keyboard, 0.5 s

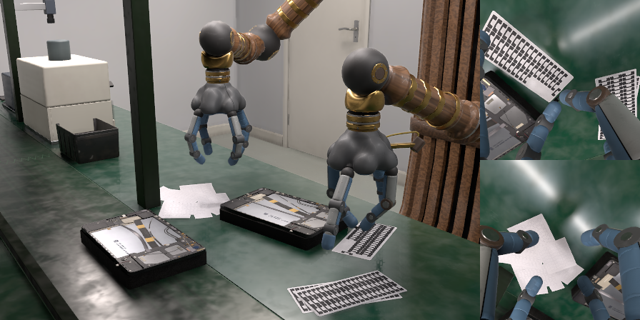R -55 372 1297, 0 100 0, 57 0 -82, 89, tips 0 -55 179, 54 0 179, 0 54 179, -54 0 179. L 220 408 945, 1 100 -1, 81 -1 -59, 5, tips 0 13 178, 126 0 171, -1 -12 177, -126 0 172. Camera 478, 0 29 96, 100 1 0

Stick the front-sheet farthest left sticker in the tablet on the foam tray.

L> a7 r8 w10 x5
